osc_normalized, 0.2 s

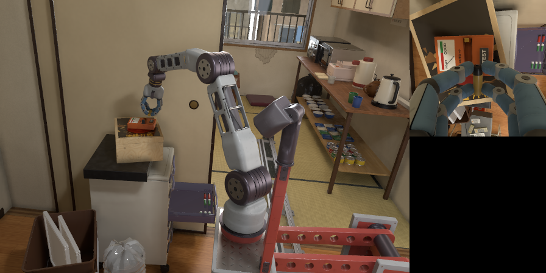R 780 -481 906, 19 -21 -96, -98 -11 -17, 9, tips 18 -12 146, 18 13 146, -18 12 146, -18 -13 146. Base. Camera 428 1014 1469, 5 -91 -41, -99 -8 7

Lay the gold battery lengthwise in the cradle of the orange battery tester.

[0.010, -0.002, 0.002, 0.005, -0.001, 0.003, 1.00, 0.000, 0.000, 0.000, 0.000, 0.000, 0.000, 0.000, 0.000, 0.000, 0.000, 0.000, 0.000, 0.000, 0.000, 0.000]
